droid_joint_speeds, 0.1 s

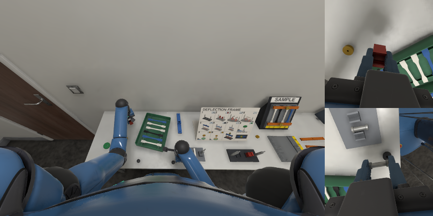R joints -30 -21 121 0 -100 120, 274 -102 86, 0 0 -100, -100 0 0, 38. L joints 6 17 86 0 -102 27, 537 260 117, 0 0 -100, 54 -84 0, 26. Torso joints 830. Base. Head 0 54. Camera 104 0 896, 59 0 -81, 0 -100 0

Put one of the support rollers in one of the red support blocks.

[0.00, 0.00, 0.00, 0.00, 0.00, 0.00, 1.00, -0.10, -0.04, 0.11, -0.02, -0.06, -0.21, 1.00, 0.000, 0.000, 0.000, 0.00, 0.00, 0.00]
